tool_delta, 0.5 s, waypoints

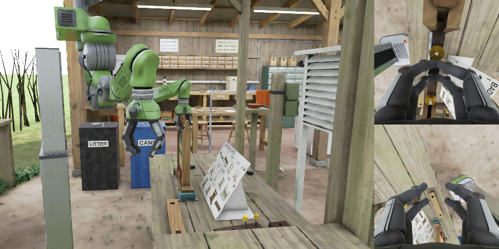R -121 228 834, 1 100 1, -99 1 16, 34, tips 19 -25 147, 18 25 147, -18 24 146, -18 -25 147. L -20 337 1704, 0 100 0, 97 0 23, 0, tips 18 3 140, 18 -3 139, -18 -6 145, -18 3 146. Base. Camera 1364, 0 18 98, 100 -1 0

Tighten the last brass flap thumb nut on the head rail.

R498500499500500500501i500500500m500500500r500501500 L505500502500500500500t501504507i500496507m500502501r500501501 B500500500
